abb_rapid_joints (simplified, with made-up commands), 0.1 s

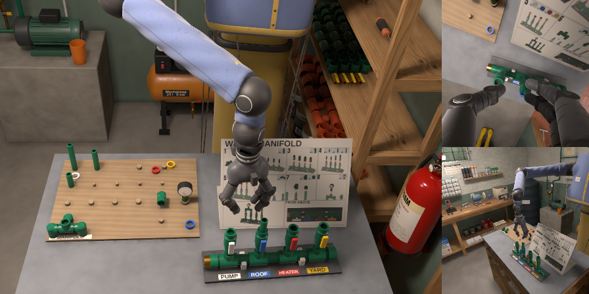R joints 94 16 -108 80 -70 8 39, 868 3 1075, 1 6 -100, -43 90 5, 38, tips 0 -31 177, 15 29 178, -15 29 178. Torso joints 917. Base. Camera 1748 -43 2092, -73 -3 -68, -8 100 5
MoveAbsJ [94.2,16.1,-108.3,79.8,-70.1,7.5,38.8], v10, fine, tool0;
g_MoveTo 37.6;
Set_thumb [0.0,-30.8,176.8];
Set_index [15.2,29.3,178.2];
Set_middle [-15.2,29.3,178.2];
Set_torso [916.6];
Set_base [0.0,0.0,0.0];

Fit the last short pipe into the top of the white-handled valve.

MoveAbsJ [95.0,21.3,-109.5,85.4,-69.1,6.7,38.5], v400, fine, tool0;
g_MoveTo 37.8;
Set_thumb [0.0,-30.2,176.7];
Set_index [15.2,29.6,178.4];
Set_middle [-15.2,29.7,178.1];
Set_torso [912.5];
Set_base [0.0,0.1,0.0];
